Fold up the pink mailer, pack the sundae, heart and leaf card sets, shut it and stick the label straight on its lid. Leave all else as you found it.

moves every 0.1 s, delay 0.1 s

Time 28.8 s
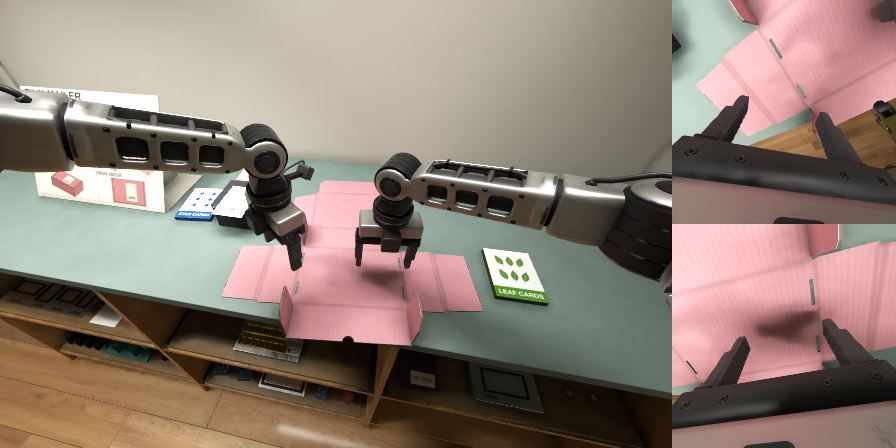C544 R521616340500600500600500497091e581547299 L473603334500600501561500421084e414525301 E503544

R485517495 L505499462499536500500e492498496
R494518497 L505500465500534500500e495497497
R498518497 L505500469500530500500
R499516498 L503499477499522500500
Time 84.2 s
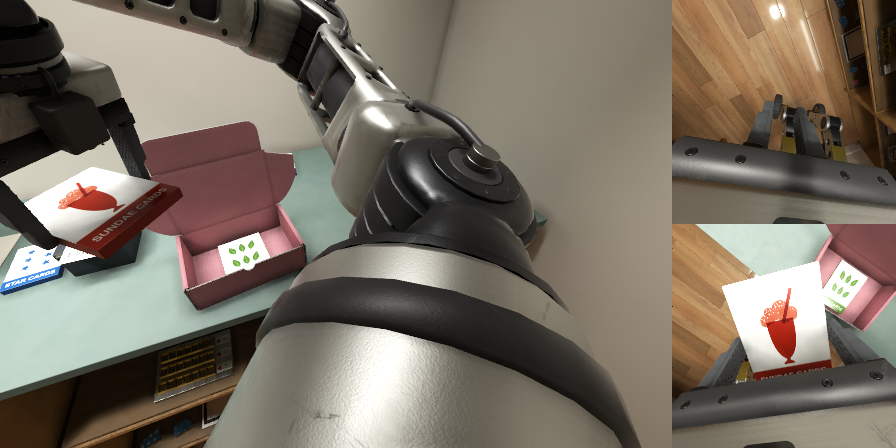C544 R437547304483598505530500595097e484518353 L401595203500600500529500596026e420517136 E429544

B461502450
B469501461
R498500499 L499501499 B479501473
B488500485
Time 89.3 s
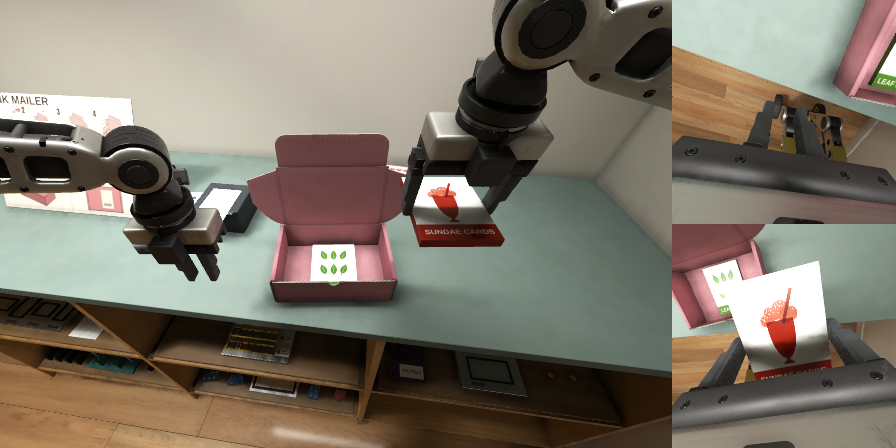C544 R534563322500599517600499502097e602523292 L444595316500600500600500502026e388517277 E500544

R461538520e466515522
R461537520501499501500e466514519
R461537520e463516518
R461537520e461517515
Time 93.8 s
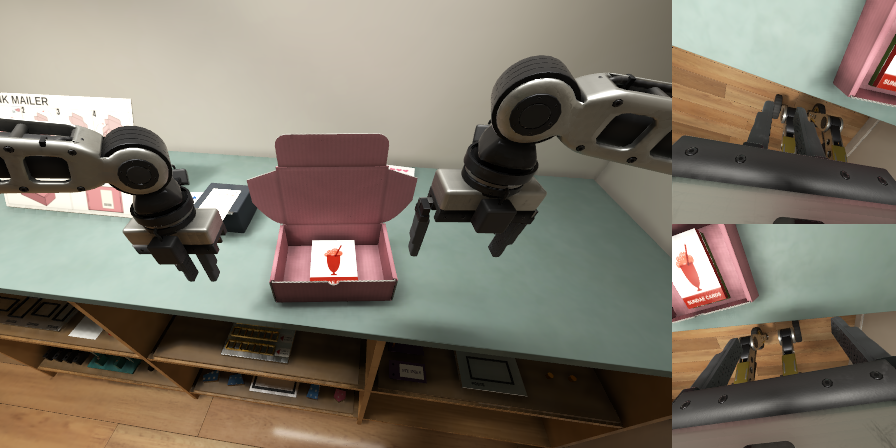C544 R548575315499600503600501502110e613528282 L444595316500600500600500502026e388516276 E500544

R522490488497500499500
R510496495
hold
R501500500
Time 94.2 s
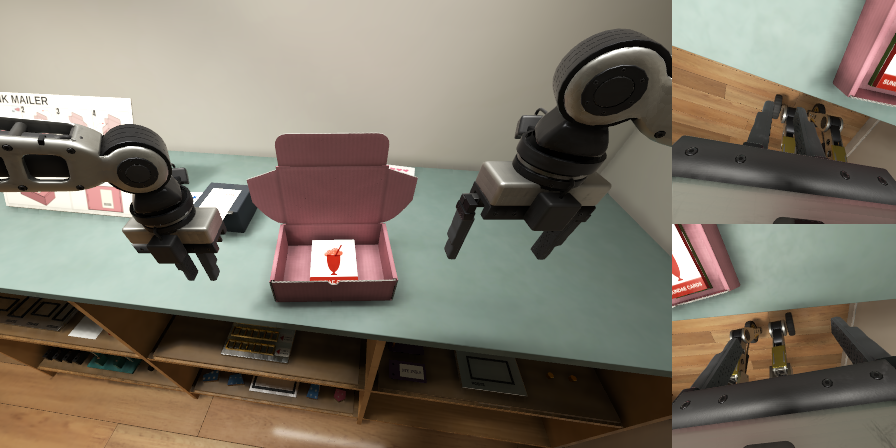C544 R553572312500600500600500502110e616528278 L444595316500600500600500502026e388516276 E500544

hold
R500500500 B500500501
B501500507
B502500519
B504500533
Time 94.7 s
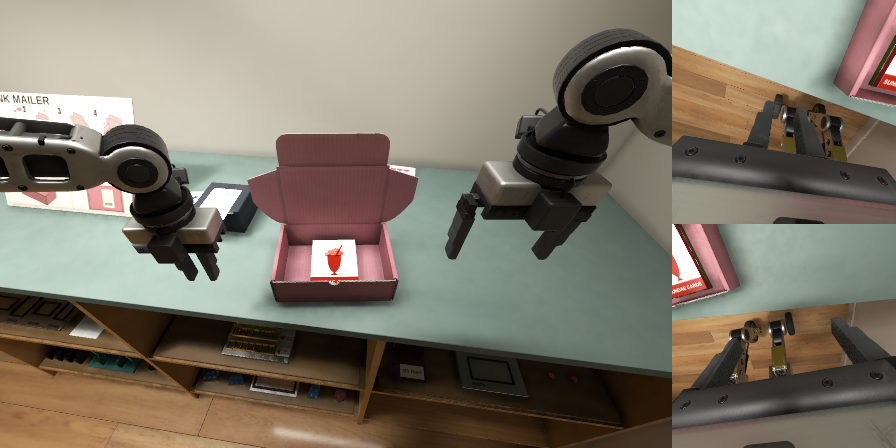C544 R553572312500600500600500502110e616528278 L444595316500600500600500502026e388516277 E500544

L499500500 B506500546
R499500501 B508500556
L499500500 B509501565
B509501571
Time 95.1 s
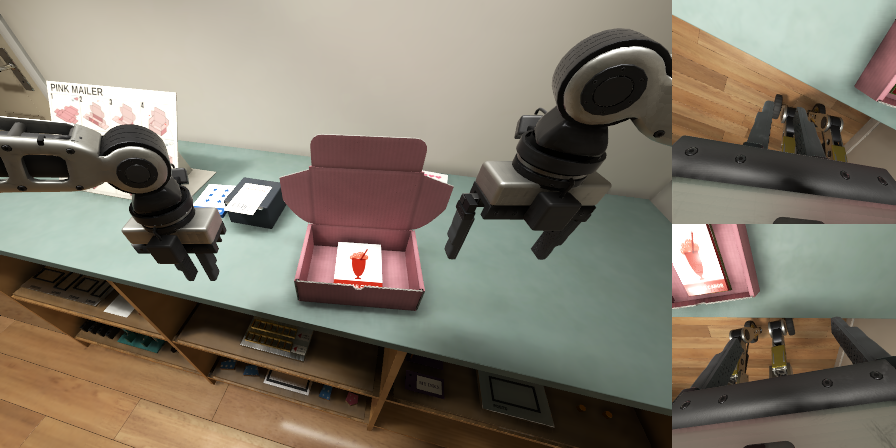C544 R553572312500600500600500502110e614528281 L444595316500600500600500502026e386516274 E500544

R499500500 B509501575
L500500499 B510500575
B510500573
B509501569
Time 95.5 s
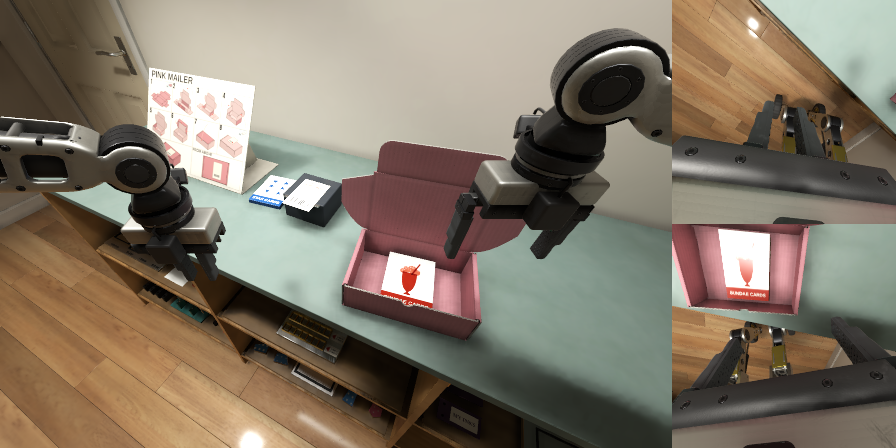C544 R553572312500600500600500502110e616528278 L444595316501600500600499502026e388516276 E500544

B508501562
B507501552
B505500541
B503500528
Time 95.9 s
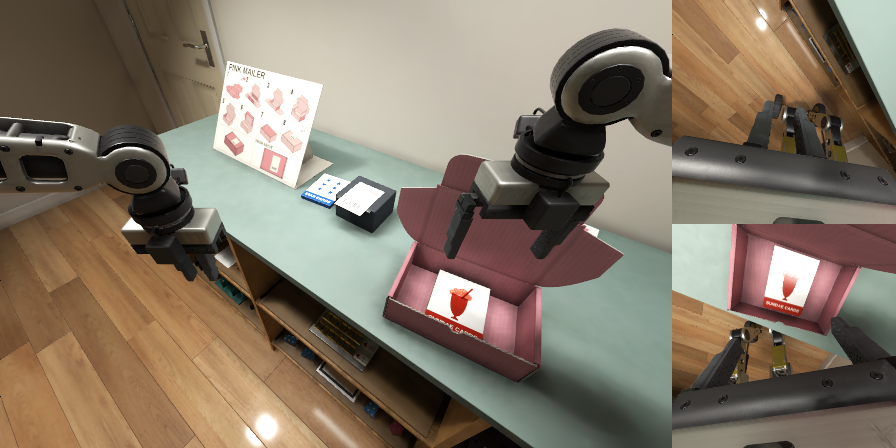C544 R553572312500600500600500502110e615528280 L444595316501600500600499502026e387516275 E501544

R501500499 L501500500 B502500514
L501500501
L501500501
hold
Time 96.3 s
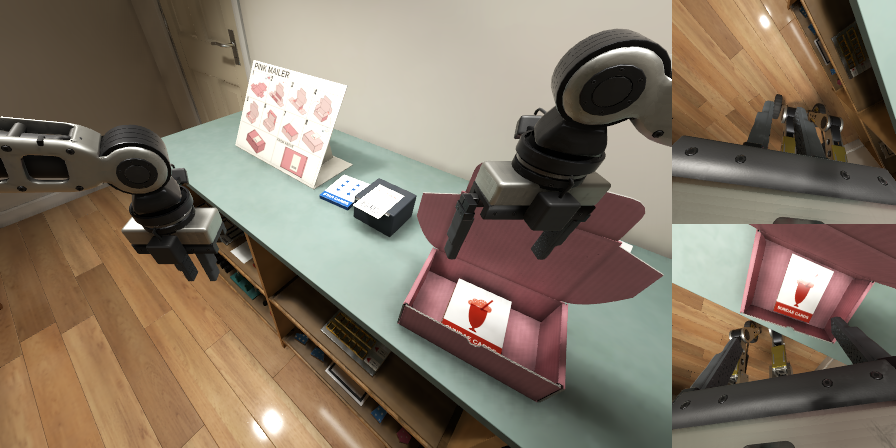C544 R553572312500600500600500502110e616528278 L444595316501600500600499502026e388516276 E501544

hold
hold
R501499500
R504493502501501500500
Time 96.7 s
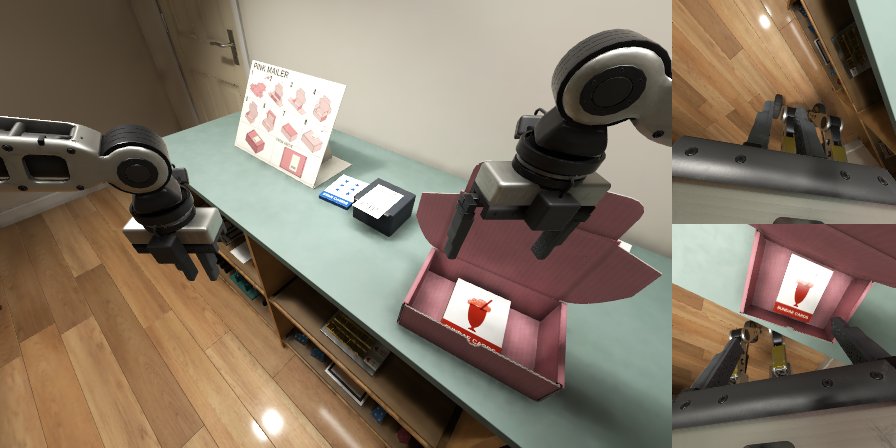C544 R554572312500600500600500502110e616528278 L444595316500600500600500502026e388516276 E500544

R508485504502502499500
R515472507503505499500
R522460510503507498500
R527452512504508498500
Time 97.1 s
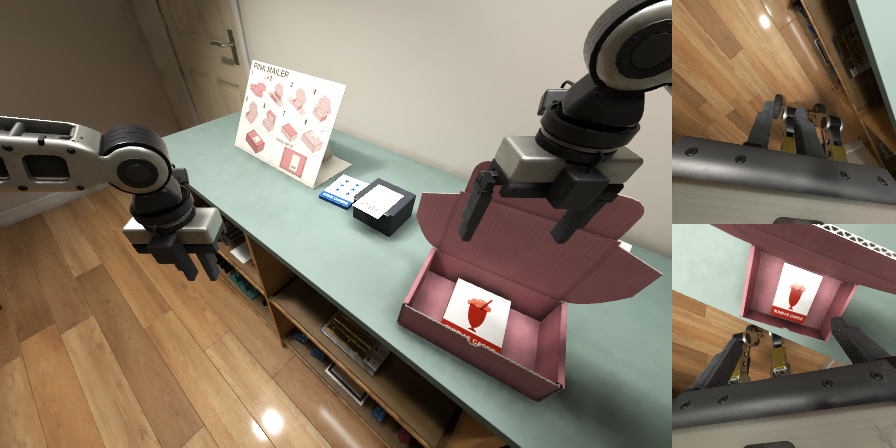C544 R558563314501600503600499497110e617526276 L444595316500600500600500502026e388516276 E500544

R529450514505508498500e502479491
R535454516506509497500e503476487
R542463519506510497500e504479485
R549479522506510497500e506492486
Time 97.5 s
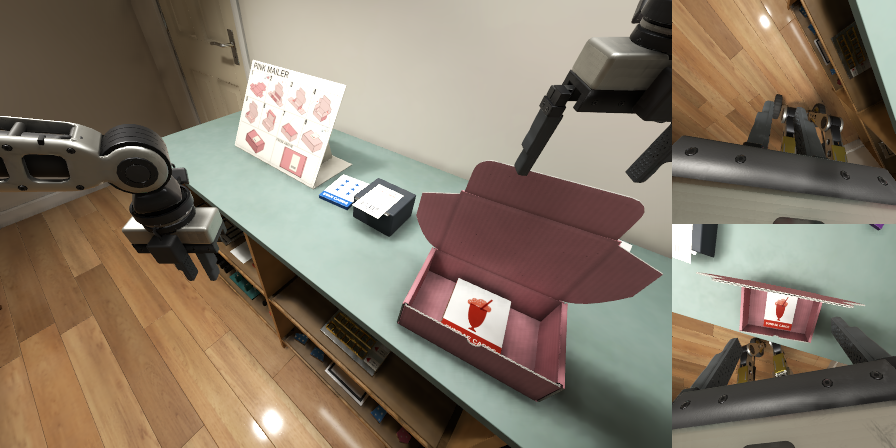C544 R572543321505599511599497484110e619517272 L444595316500600500600500502026e388516277 E500544

R554496524506510497500e507503488
R556510525505509497500e508509488
R555517525506509497500
R554520524506509497500
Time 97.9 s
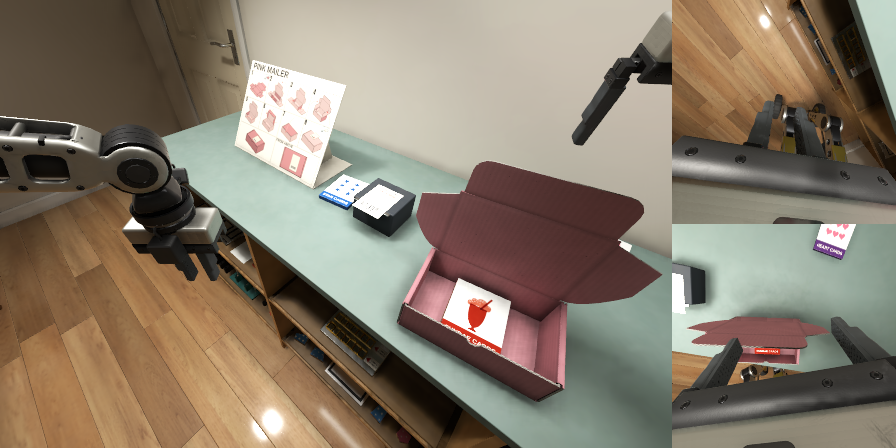C544 R598543333511598518595495468110e623518265 L444595316500600500600500502026e388516276 E500544

R554521524505508497500
R554521524505508497500
R553522524506509497500
R551527523506509497500
